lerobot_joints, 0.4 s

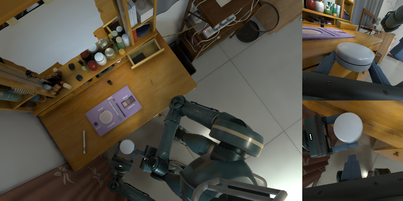R joints 42 9 -76 121 -158 112 78, 329 30 38, 40 6 -91, 13 -99 0, 0. L joints 3 5 -4 85 -86 79 -92, 411 33 -6, 13 -99 -2, -99 -13 1, 73. Torso joints 315. Base. Camera 358 -130 1097, 4 -10 -99, -91 -43 1
{"right_j1.pos": 42.1, "right_j2.pos": 9.2, "right_j3.pos": -75.9, "right_j4.pos": 121.2, "right_j5.pos": -157.6, "right_j6.pos": 111.9, "right_j7.pos": 78.3, "right_grip.pos": 0, "left_j1.pos": 3.0, "left_j2.pos": 4.8, "left_j3.pos": -3.6, "left_j4.pos": 84.6, "left_j5.pos": -85.7, "left_j6.pos": 79.4, "left_j7.pos": -92.1, "left_grip.pos": 66, "t1.pos": 315.1, "forward.pos": 0.0, "left.pos": 0.0, "turn_left.pos": 0.0}

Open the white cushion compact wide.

{"right_j1.pos": 42.0, "right_j2.pos": 9.4, "right_j3.pos": -75.7, "right_j4.pos": 121.0, "right_j5.pos": -157.4, "right_j6.pos": 111.6, "right_j7.pos": 78.1, "right_grip.pos": 0, "left_j1.pos": 6.0, "left_j2.pos": 4.3, "left_j3.pos": -4.2, "left_j4.pos": 81.1, "left_j5.pos": -85.8, "left_j6.pos": 79.0, "left_j7.pos": -92.4, "left_grip.pos": 57, "t1.pos": 315.1, "forward.pos": -0.6, "left.pos": 0.3, "turn_left.pos": 0.1}
